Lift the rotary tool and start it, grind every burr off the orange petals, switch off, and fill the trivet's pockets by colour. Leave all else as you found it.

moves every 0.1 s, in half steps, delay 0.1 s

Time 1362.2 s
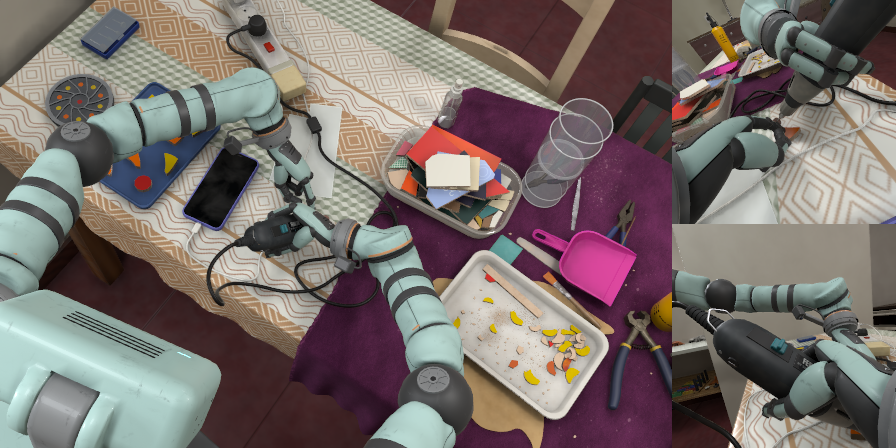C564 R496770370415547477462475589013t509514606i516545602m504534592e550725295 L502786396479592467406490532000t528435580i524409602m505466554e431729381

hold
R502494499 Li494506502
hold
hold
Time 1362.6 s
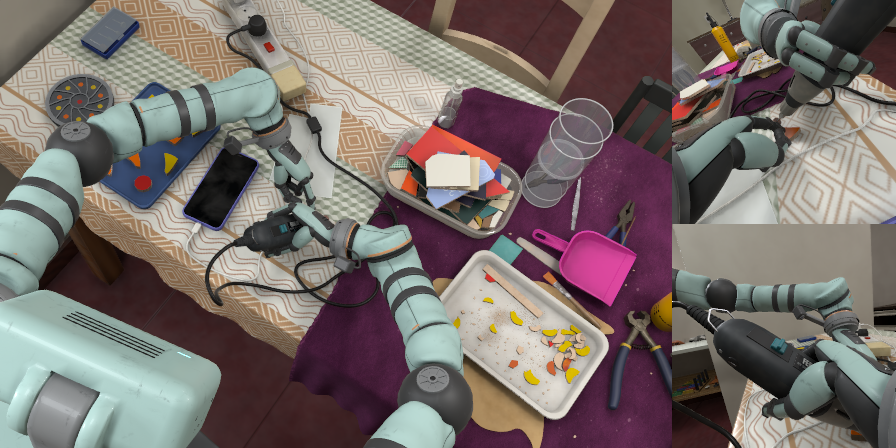C564 R496769370415548477462475589013t509514606i516545602m504534592e550725295 L502786396479592467406490532000t528435580i524408602m505466554e431729381

hold
hold
hold
hold
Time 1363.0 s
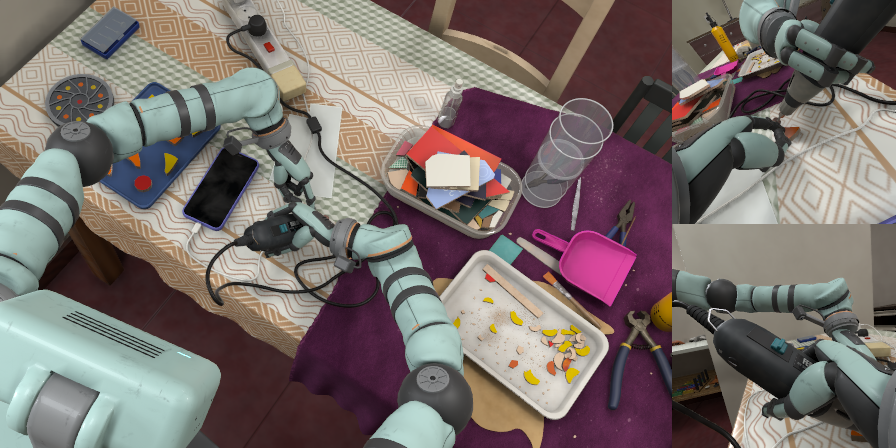C564 R496769370415548477462475589013t509514606i516545602m504534592e550725295 L502786396479592467406490532000t528435580i524408602m505466554e431729381

R502496496
hold
Li494507503
hold
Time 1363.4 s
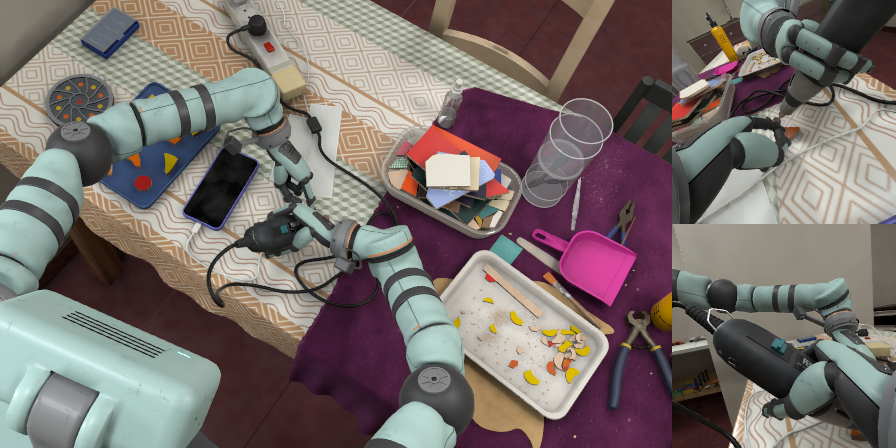C564 R496769370415548477462475589013t509514606i516545602m504534592e551725295 L502786396479592467406490532000t528435580i524408602m505466554e431729381

hold
Li494506502
Li494505502
hold
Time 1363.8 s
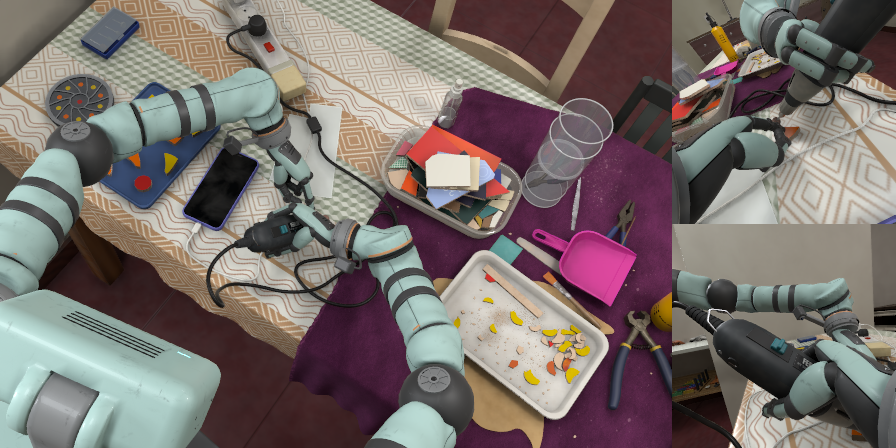C564 R496769370415548477462475589013t509514606i516545602m504534592e551725295 L502786396479592467406490532000t528435580i524407602m505466554e431729381

R502498499500498500500
R503498497 Li494506502
R502496496500498500500 Li494507502
hold
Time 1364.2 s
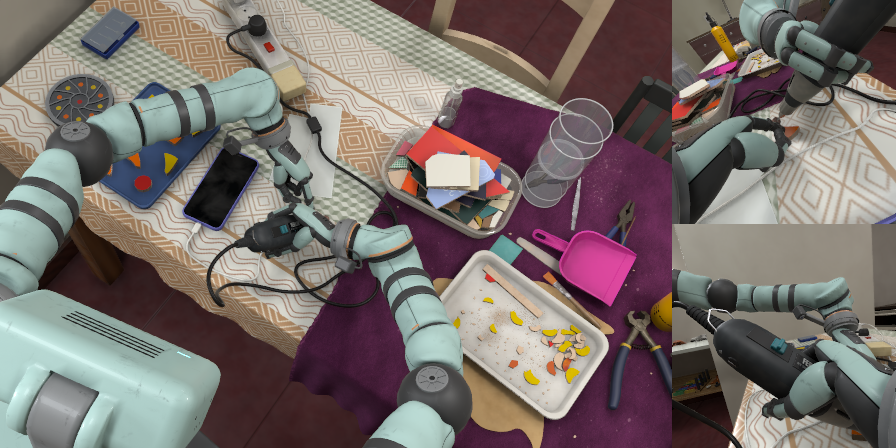C564 R496770370415547476461475589013t509514606i516545602m504534592e550725295 L502786396479592467406490532000t528435580i524407602m505466554e431729381

R502496499 Li494506502
hold
hold
hold
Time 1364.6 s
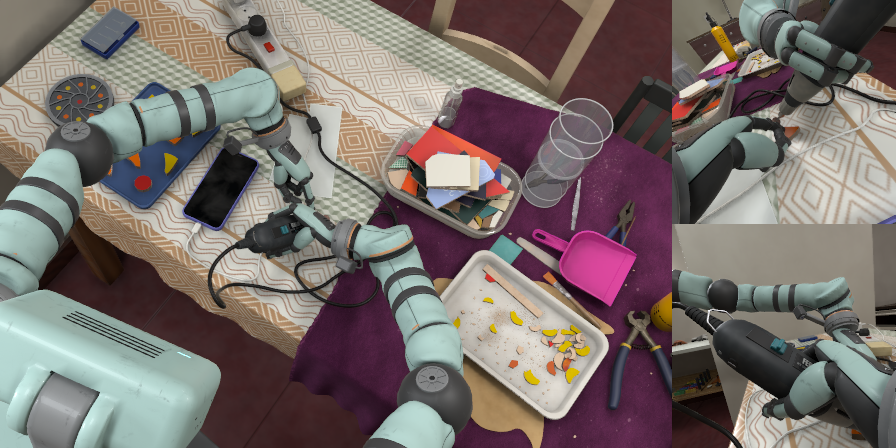C564 R496770370415547476461475589013t509514606i516545602m504534592e550725296 L502786396479592467406490532000t528435580i524407602m505466554e431729381

Li494506501
hold
Li494508502
Li494509502
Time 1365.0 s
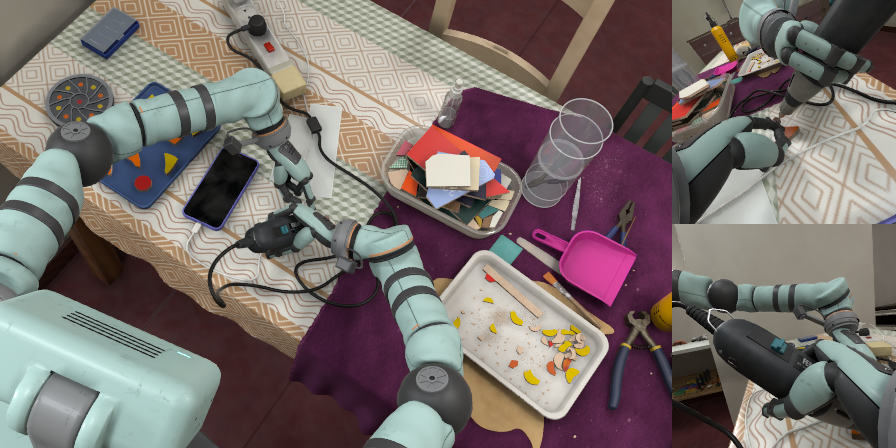C564 R496770370415547476461475589013t509514606i516545602m504534592e550725295 L502786396479592467406490532000t528435580i524406601m505466554e431729381

hold
hold
hold
Li494511503
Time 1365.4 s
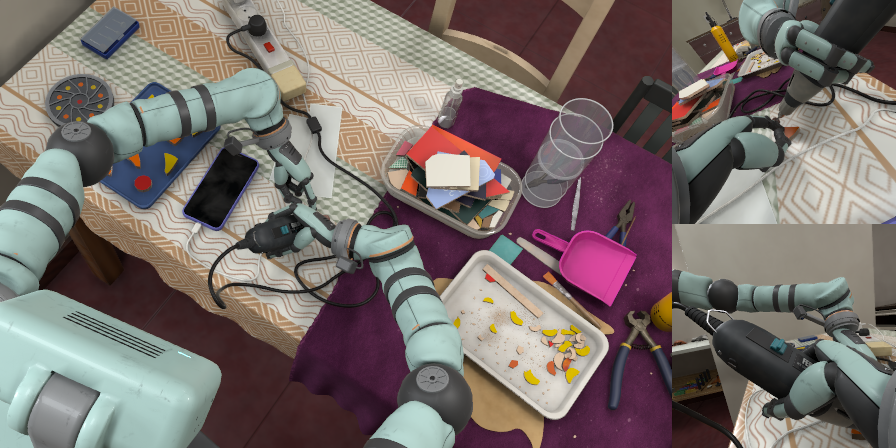C564 R496770370415547476461475589013t509514606i516545602m504534592e550725295 L503786396479592467406490532000t528435580i524407601m505466554e431729381

hold
hold
Li493511504
hold
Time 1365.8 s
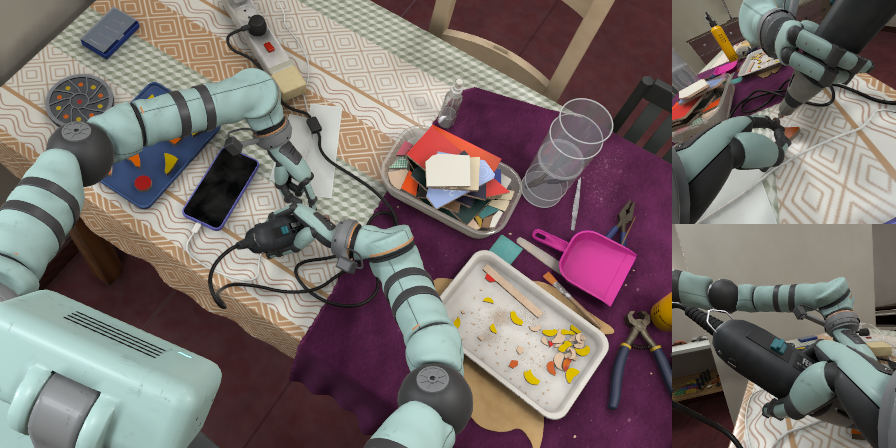C564 R496770370415547476461475589013t509514606i516545602m504534592e550725295 L503786396479592467406490532000t528435580i524407601m505466554e431729381

Li494510504
hold
hold
hold
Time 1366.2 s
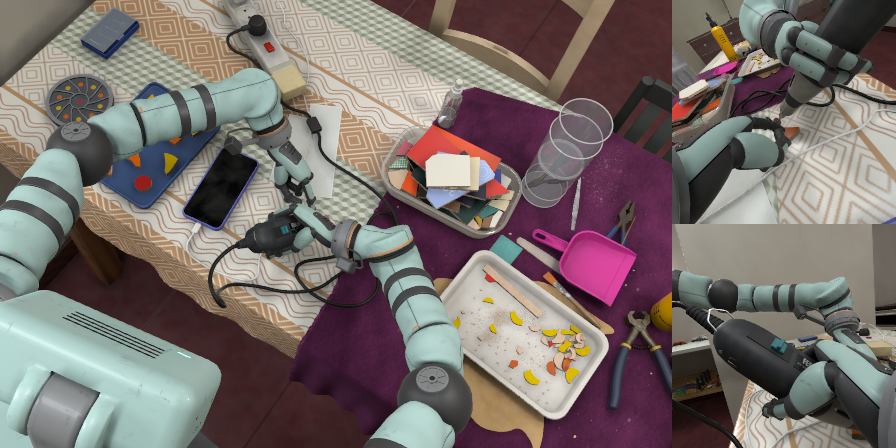C564 R496770370415547476461475589013t509514606i516545602m504534592e550725296 L503786396479592467406490532000t528435580i524407602m505466554e431729381

hold
R500496497502496499500
hold
R502496499
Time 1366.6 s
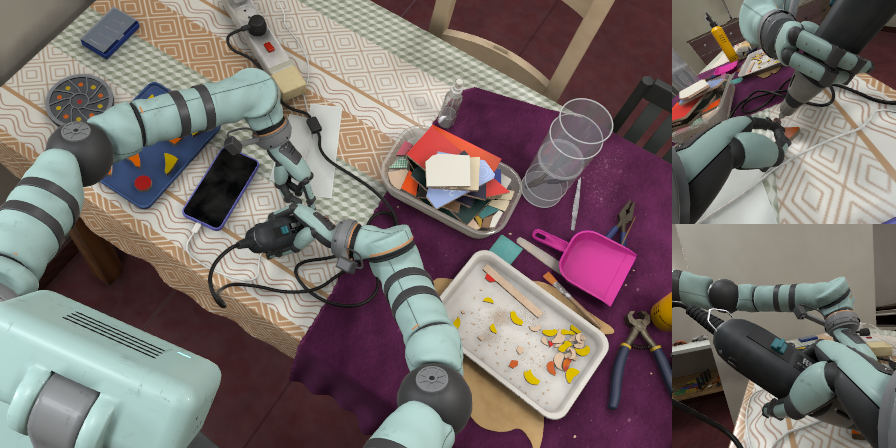C564 R496770370416547475460475588013t509514606i516545602m504534592e550725296 L503786396479592467406490532000t528435580i524407602m505466554e431729381

R502496499500500500500
hold
hold
hold
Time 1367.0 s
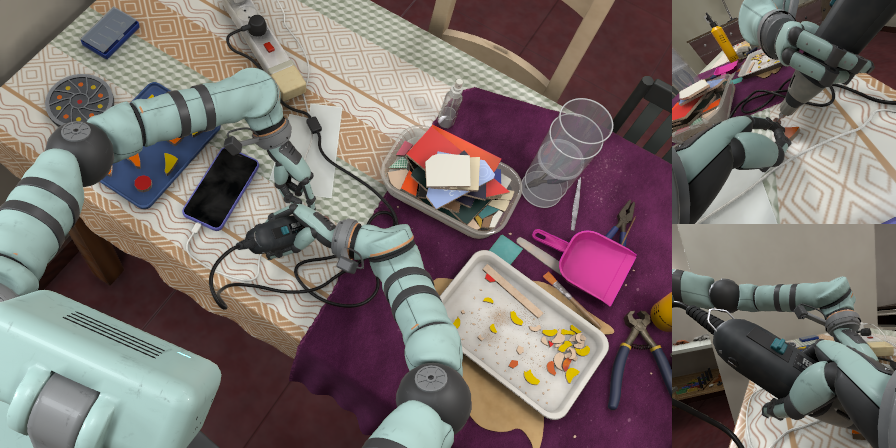C564 R496770369416547475460475588013t509514606i516545602m504534592e550725296 L503786396479592467406490532000t528435580i524407602m505466554e431729381

hold
hold
hold
hold
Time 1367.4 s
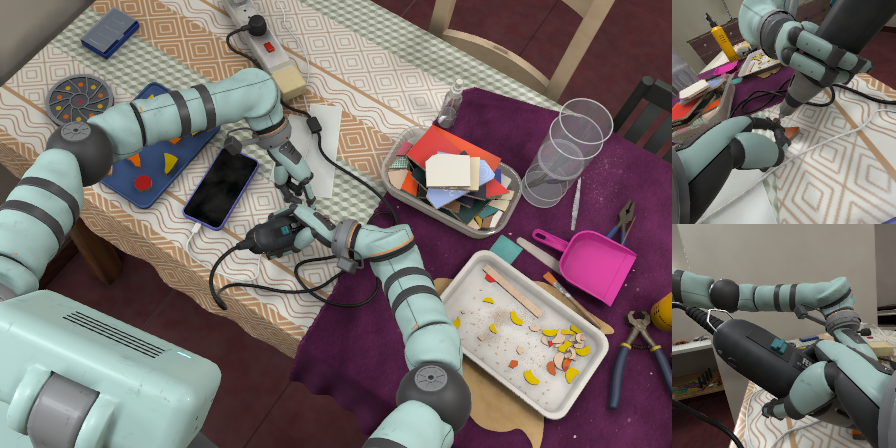C564 R496770369416547475460475588013t509514606i516545602m504534592e550725296 L503786396479592467406490532000t528435580i524407602m505466554e431729381

hold
hold
hold
Li494511503
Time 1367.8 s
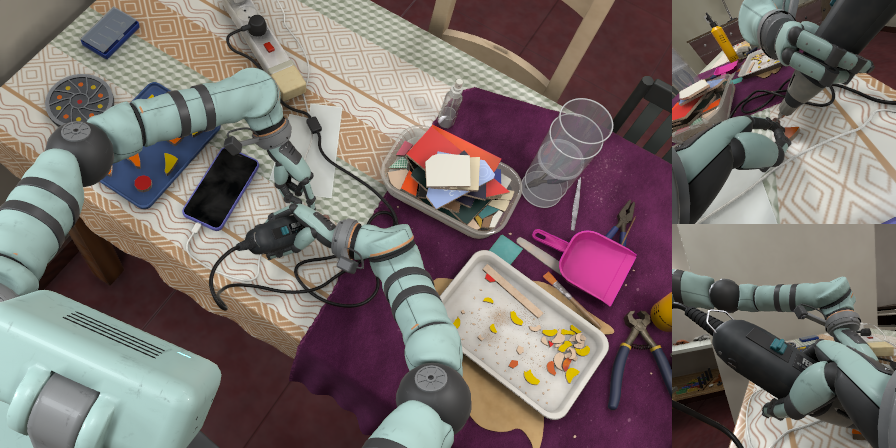C564 R496770369416547475460475588013t509514606i516545602m504534592e550725296 L503786396479592467406490532000t528435580i524407602m505466554e431729381

hold
hold
hold
hold
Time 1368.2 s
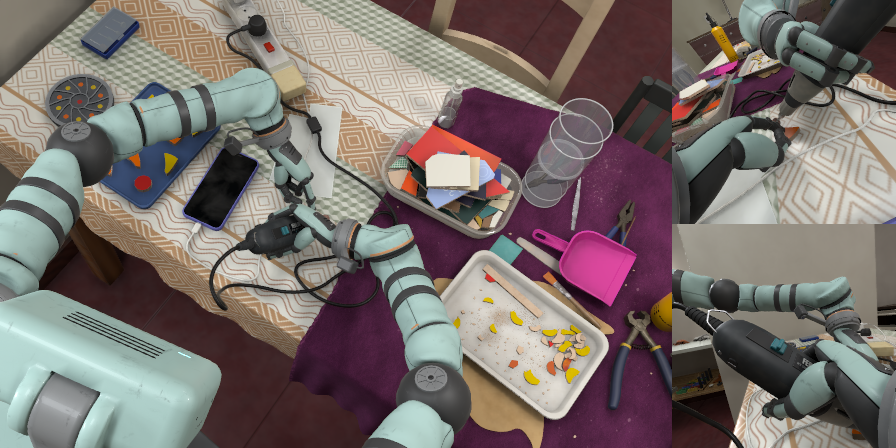C564 R496770369416547475460475588013t509514606i516545602m504534592e550725296 L503786396479592467406490532000t528435580i524408602m505466554e431729381

hold
R502496499500498500500
hold
R500496497500496500500
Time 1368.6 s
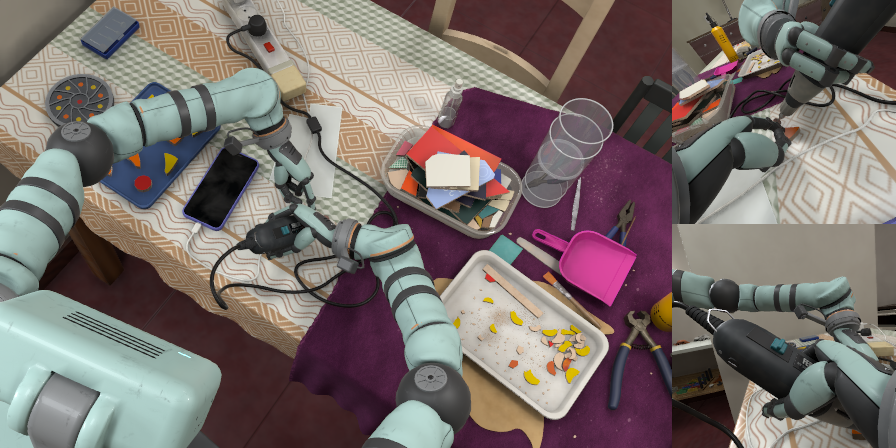C564 R497770370416547474460475588013t509514606i516545602m504534592e550726296 L503786396479592467406490532000t528435580i524408602m505466554e431729381

R500496497
hold
Li495511503
hold
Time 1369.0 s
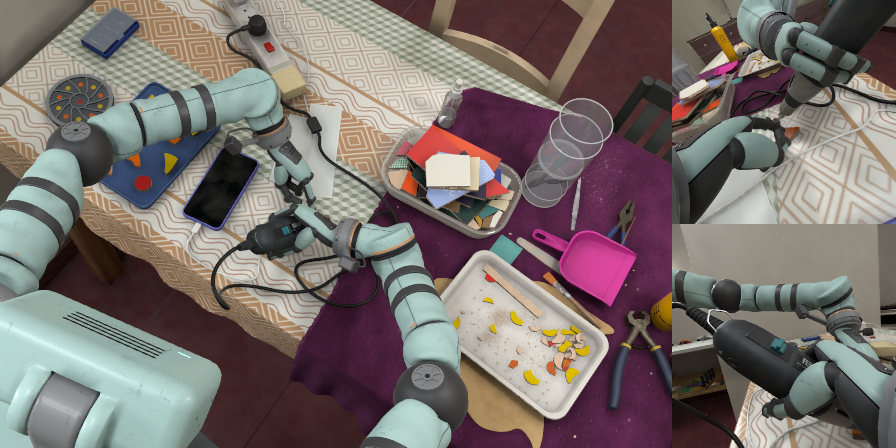C564 R497770369416547473458475588013t509514606i516545602m504534592e549726296 L503786396479592467406490532000t528435580i524408602m505466554e431729381

hold
hold
hold
hold
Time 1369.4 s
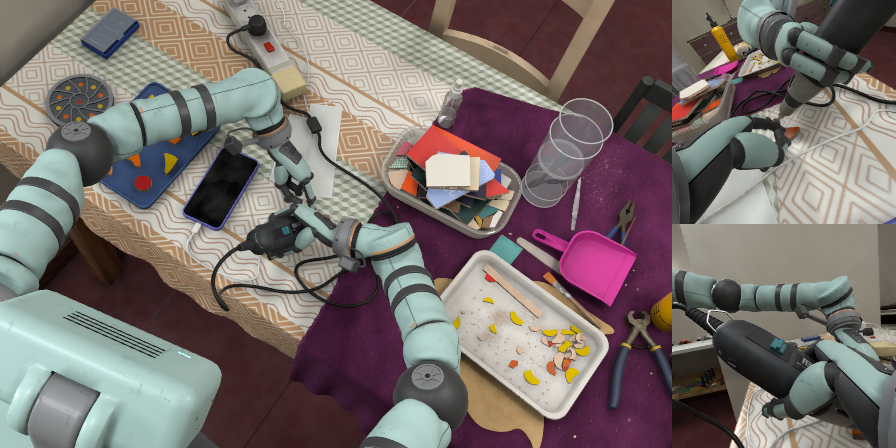C564 R497770369416547473458475588013t509514606i516545602m504534592e549726296 L503786396479592467406490532000t528435580i524408602m505466554e431729381

hold
hold
Li495510503
hold
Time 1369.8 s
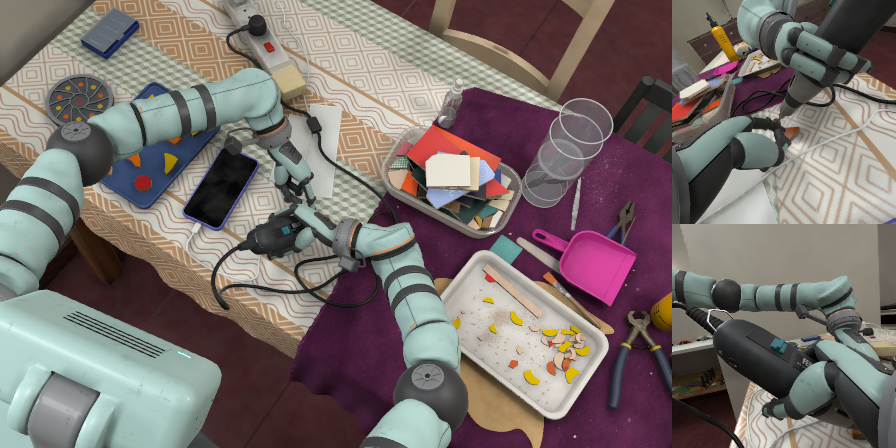C564 R497770369416547473458475588013t509514606i516545602m504534592e549726296 L503786396479592467406490532000t528435580i524408602m505466554e431729381

hold
hold
hold
hold
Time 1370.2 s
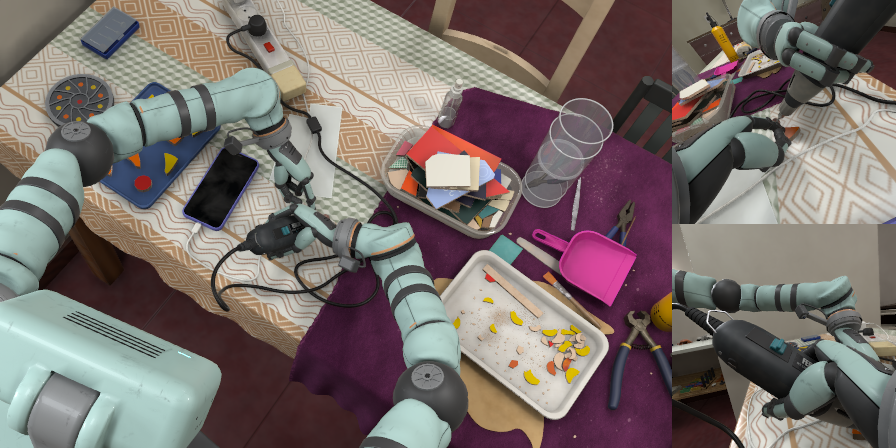C564 R497770369416547473458475588013t509514606i516545602m504534592e549726296 L503786396479592467406490532000t528435580i524408602m505466554e431729381

hold
hold
hold
hold
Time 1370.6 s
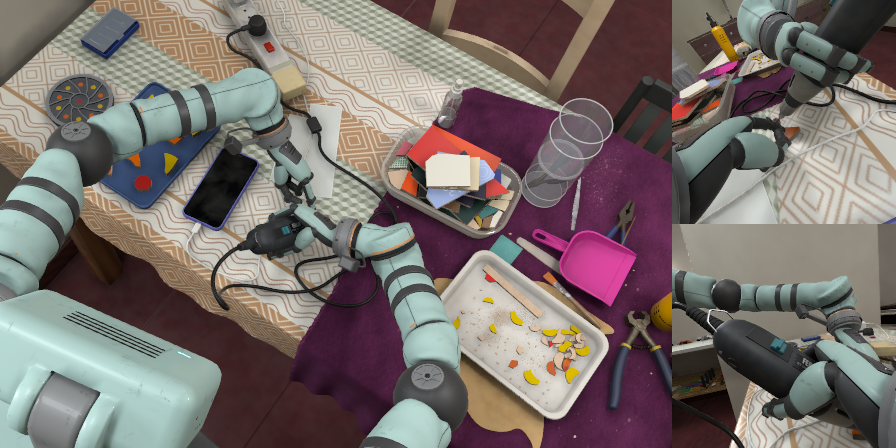C564 R497770369416547473458475587013t509514606i516545602m504534592e549726296 L503786396479592467406490532000t528435580i524408602m505466554e431729381

Li494510503
hold
hold
hold
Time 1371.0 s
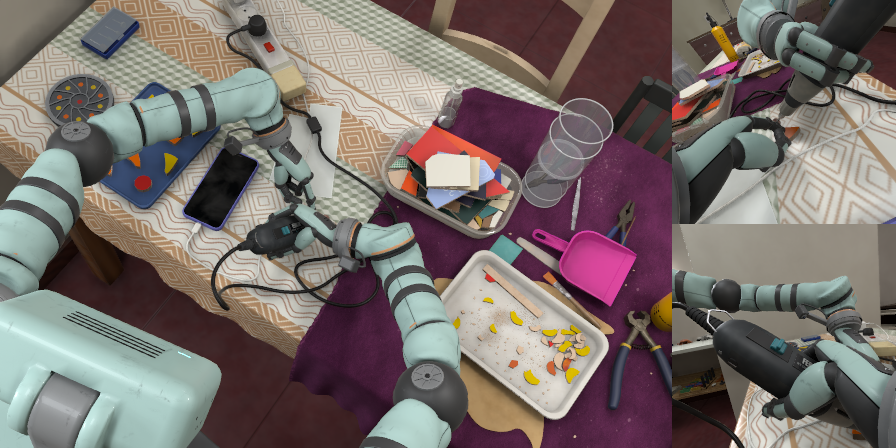C564 R497770369416547473458475587013t509514606i516545602m504534592e549726296 L503786396479592467406490532000t528435580i524408602m505466554e431729381

hold
hold
hold
hold
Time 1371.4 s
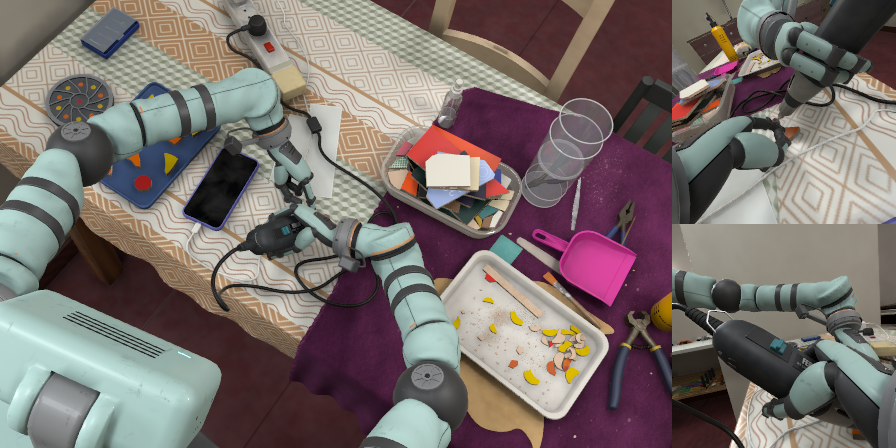C564 R497770369416547473458475587013t509514606i516545602m504534592e549726296 L503786396479592467406490532000t528435580i524408602m505466554e431729381

hold
hold
R505494496
R511490491
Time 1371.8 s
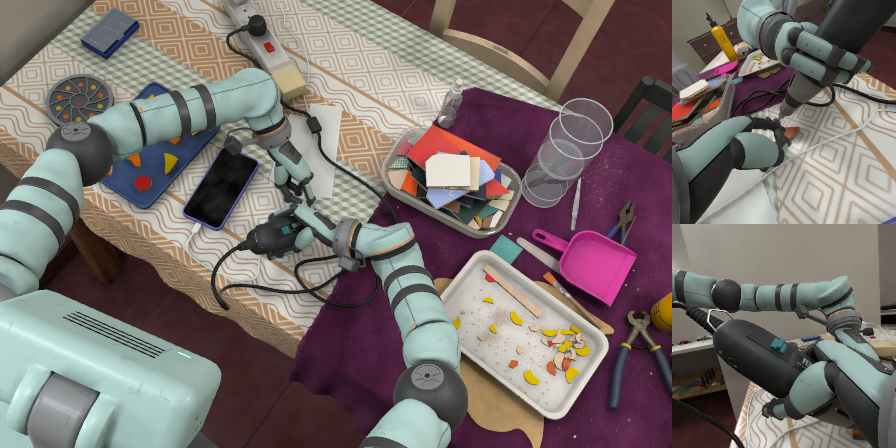C564 R497770369416547473458475587013t509514606i516545602m504534592e549726296 L503786396479592467406490532000t528435580i524408602m505466554e431729381

R525480476499502498500
R539470459497502497500
R549462440497502497500 Li494511504
R554458428496504495500
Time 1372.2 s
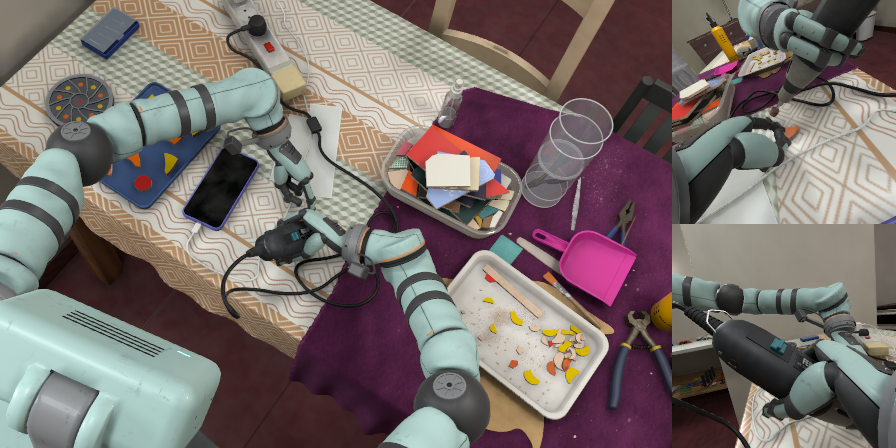C564 R501767365416548474459476588013t509515606i516545602m504534592e557722291 L503786396479592467406490532000t528435580i524407602m505466554e431729381

R559454424496504495500 L493504495
R559452424496502495500 L493492495505500509500i494511503
R556454424496502495500 L496480495506492508500i495512503
R551456428495502497500 L500472494508480506500i497506501
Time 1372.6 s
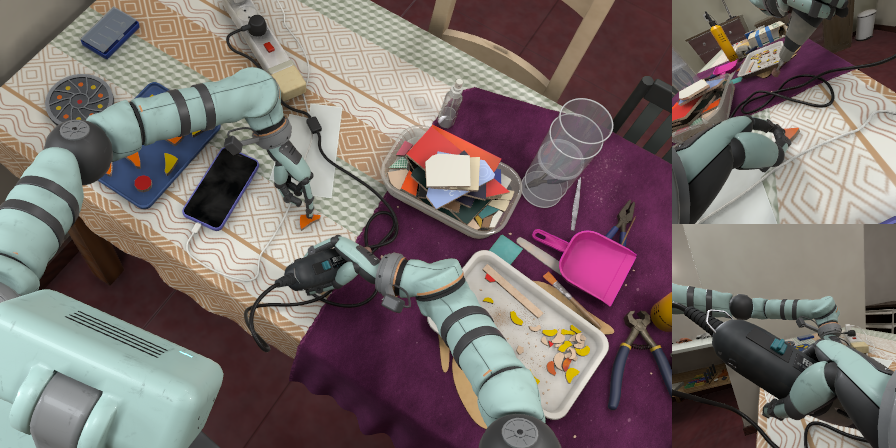C564 R513758349417550476462480590013t508515606i516545602m504534592e572710275 L502785396478592468406489532000t528435580i521412604m505466554e430728382

R537466445495502497500 L504474492512464505500i501500500e468468512
R523476462 L507486489515450506500i504494498
R512488480 L508492488514444504500i505493498
L509494489515444503500i504493498
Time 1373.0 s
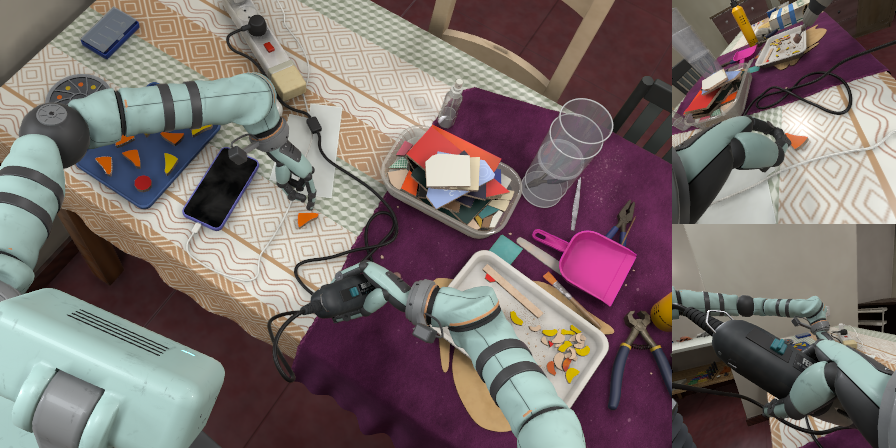C564 R522751336417551476463483591013t508515606i516545602m504534592e578702262 L504781394483594471402482501000t528435580i521415604m505466554e420720385

R502496499499500498500 L509494489515444503500i502494498
L511494488515442503500
L510494487515442503500
L510494487515442503500
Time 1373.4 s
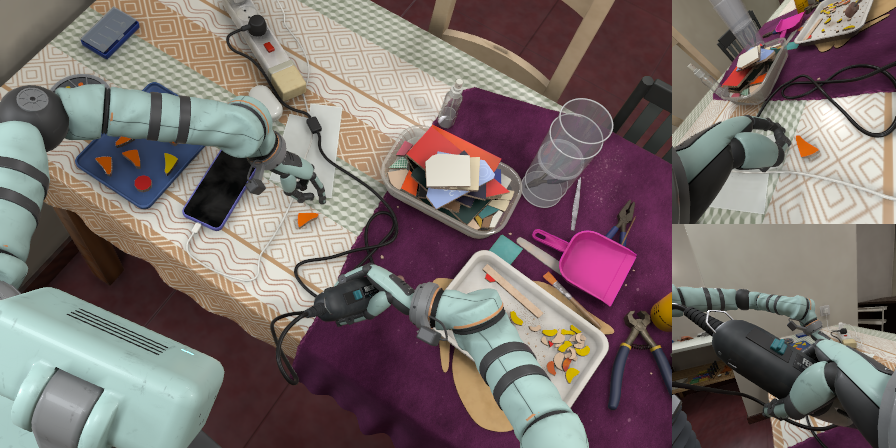C564 R522751336417551476463484592013t508515606i516545602m504534592e578702262 L507781392492597476411482457000t528435580i524408602m505466554e418712386

L511494488515442503500
R499496498 L512494490515442503500
L512494490515442503500
L511494488515442503500
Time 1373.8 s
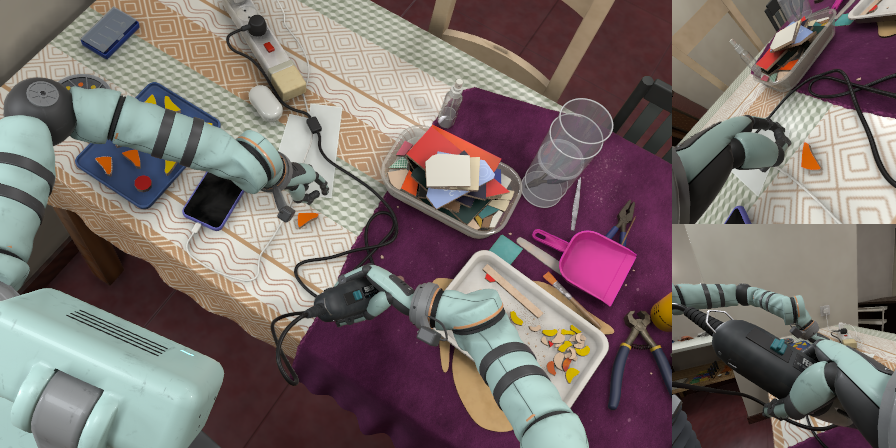C564 R522751336417551476463484591013t508515606i516545602m504534592e578702262 L509780390498599486438488422000t528435580i524407602m505466554e425710385

L510494487515442503500
L510494487515444503500
L509494489513454502500
L508494491510466502500
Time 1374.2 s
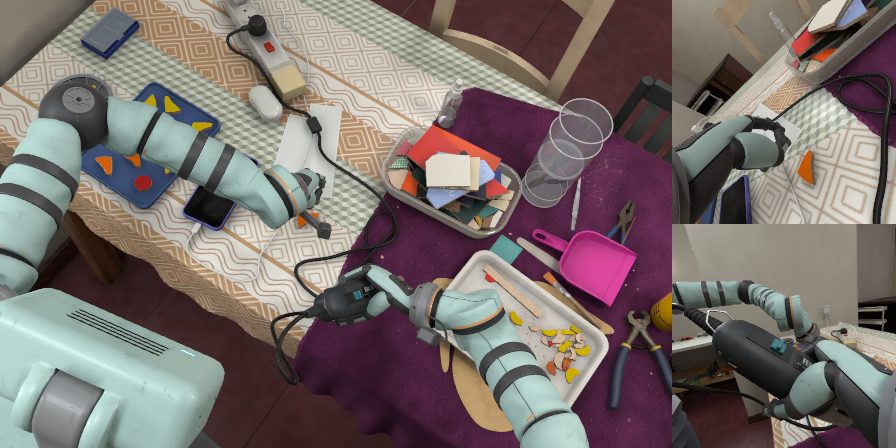C564 R522751336417551476463484591013t508515606i516545602m504534592e578702262 L512779389501600496471496404000t528435580i524407602m505466554e435710384

L502496493504482502500
L499498496501494502500
hold
hold
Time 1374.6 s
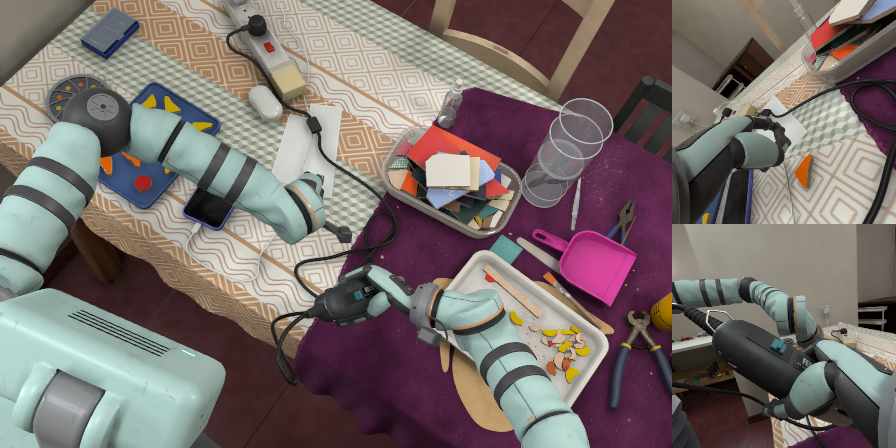C564 R522751336417551476463484591013t508515606i516545602m504534592e578702262 L513779388500600500487500401000t528435580i524407602m505466554e441710382

hold
hold
hold
hold
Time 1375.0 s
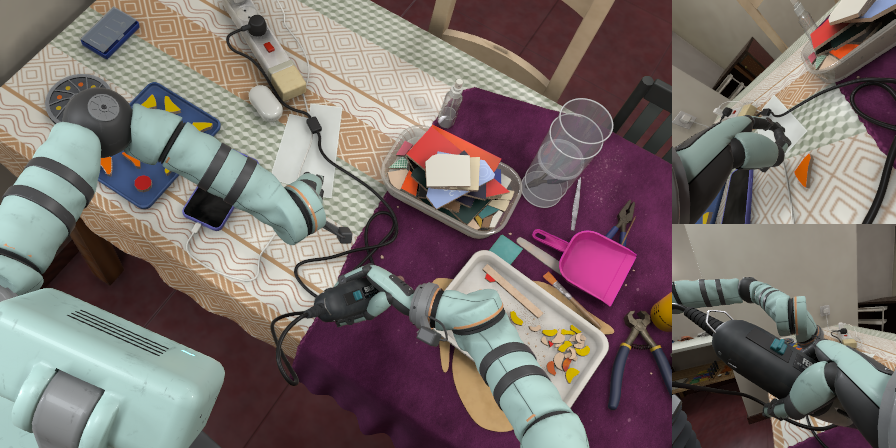C564 R522751336417551476463484591013t508515606i516545602m504534592e578702262 L513779388500600500487500401000t528435580i524407602m505466554e441710382

R496494498 L497496500
hold
hold
R499496498
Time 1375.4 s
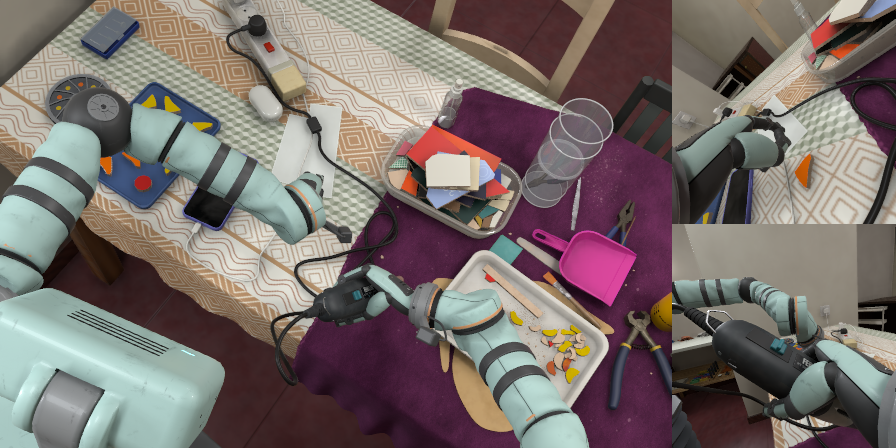C564 R522751336417551476463484592013t508515606i516545602m504534592e578702262 L513779388500600500487500401000t528435580i524407602m505466554e441710382

hold
L501498502
L509498511
L518496521500498500500
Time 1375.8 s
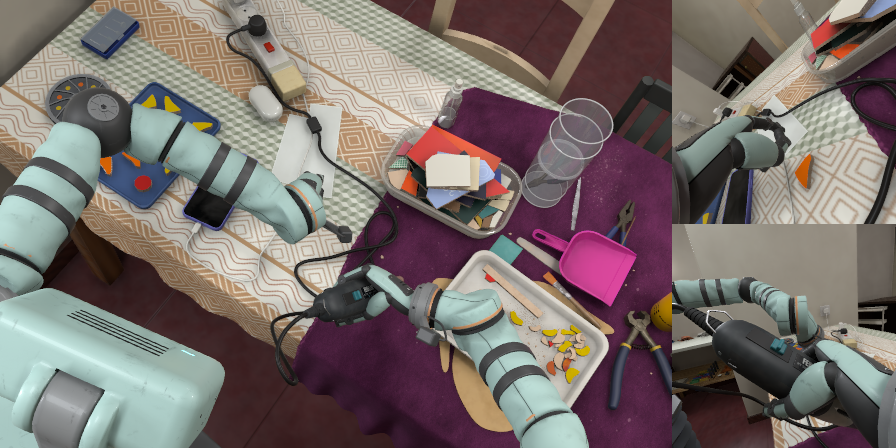C564 R522751336417551476463484591013t508515606i516545602m504534592e578702262 L513779389499600500487500401000t528435580i524407602m505466554e442710382

L528496534
L532496538502498499500
L527498532500498497500
L517496520
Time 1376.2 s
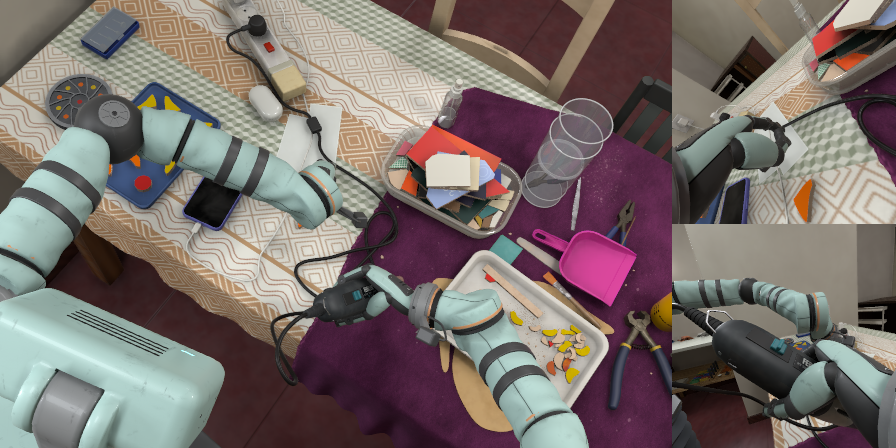C564 R522751336417551476463484591013t508515606i516545602m504534592e578702262 L519779395499600500488500401000t528435580i524407602m505466554e445712380

L506496508
hold
hold
hold
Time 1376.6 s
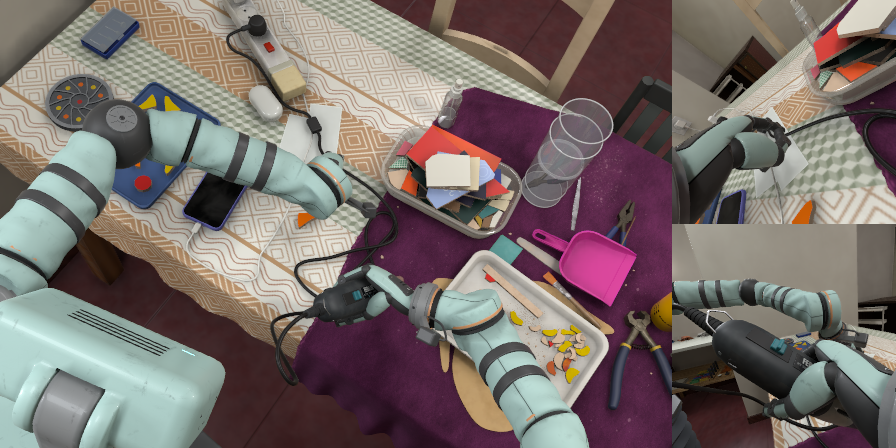C564 R522751336417551476463484591013t508515606i516545602m504534592e578702262 L522779398500600500489500401000t528435580i524407602m505466554e447713379

hold
hold
hold
hold
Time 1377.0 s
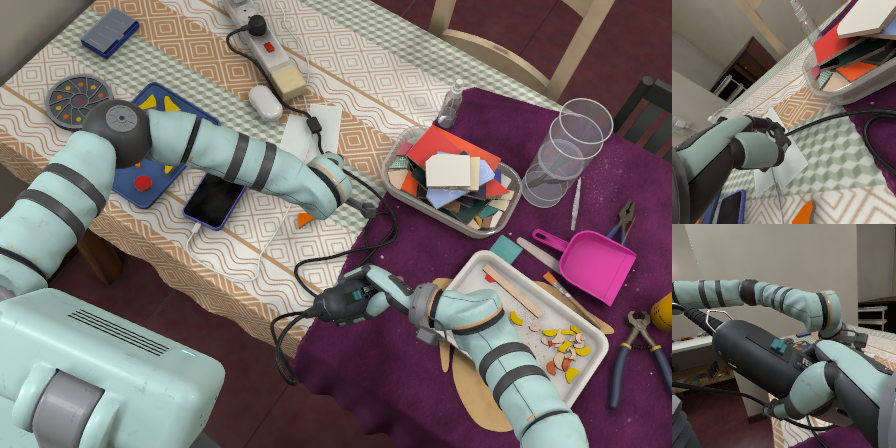C564 R522751336417551476463484591013t508515606i516545602m504534592e578702262 L522779398500600500489500401000t528435580i524407602m505466554e447713379

hold
hold
hold
hold
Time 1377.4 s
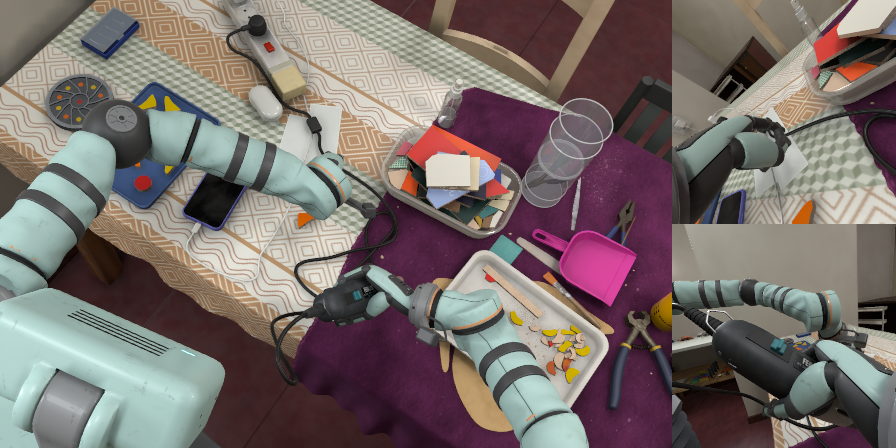C564 R522751336417551476463484591013t508515606i516545602m504534592e578702262 L522779398500600500489500401000t528435580i524407602m505466554e447713379

hold
hold
hold
hold
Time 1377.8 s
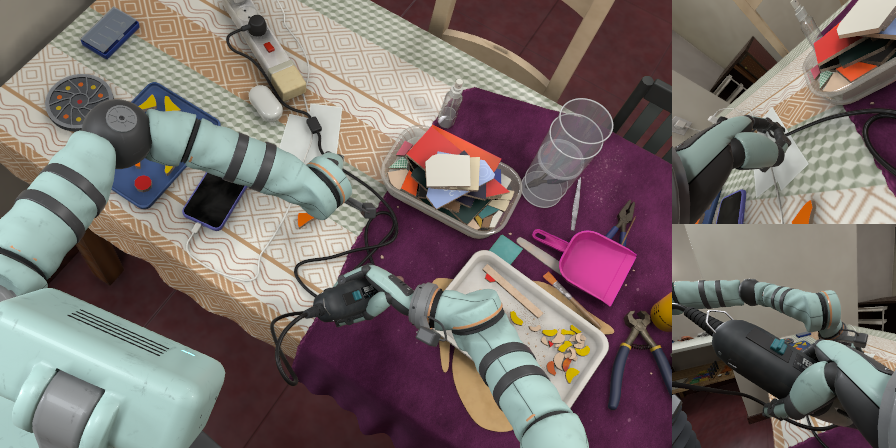C564 R522751336417551476463484591013t508515606i516545602m504534592e578702262 L522779398500600500489500401000t528435580i524407602m505466554e447713379

hold
hold
hold
hold
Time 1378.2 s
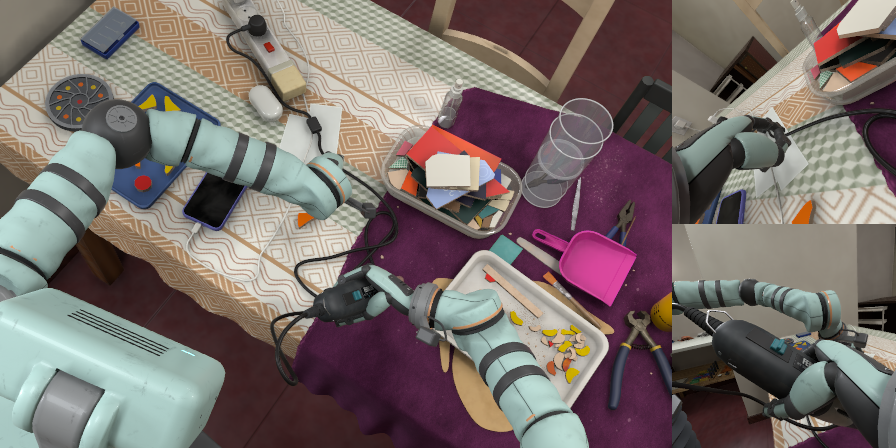C564 R522751336417551476463484591013t508515606i516545602m504534592e578702262 L522779398500600500489500401000t528435580i524407602m505466554e447713379

hold
hold
hold
hold
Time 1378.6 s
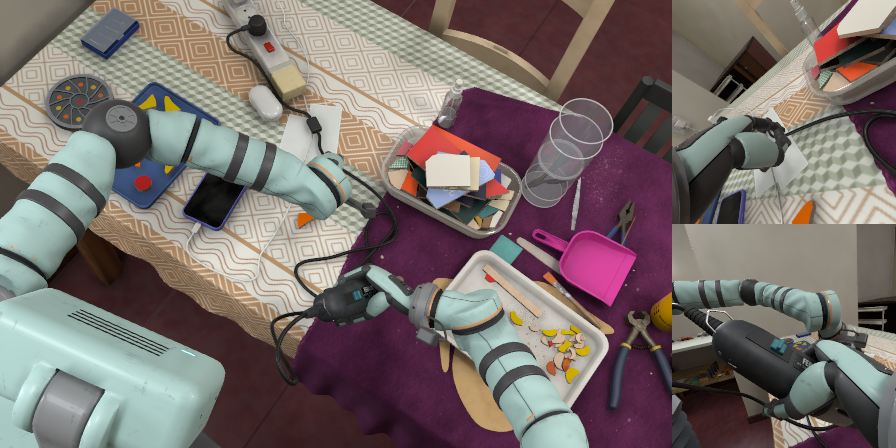C564 R522751336417551476463484591013t508515606i516545602m504534592e578702262 L522779398500600500489500401000t528435580i524407602m505466554e447713379

Lt500502502
Lt499514514i497501501m500499501
Lt494538525i492502501m500499504
Lt491559523i492503502m500498506
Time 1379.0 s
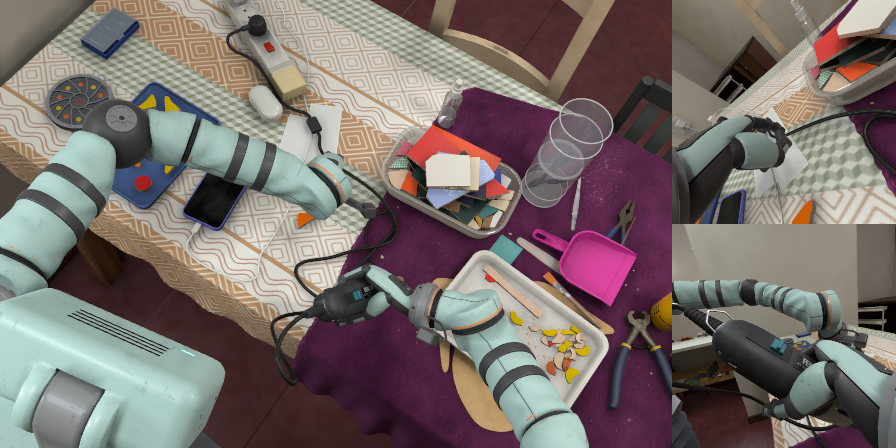C564 R522751336417551476463484591013t508515606i516545602m504534592e578702262 L522779398500600500489500401000t527442588i522408602m505466555e447713379

Lt488557511i493503501m501499505
Lt490543500i496502501m501498504
Lt493523496
Lm500499502
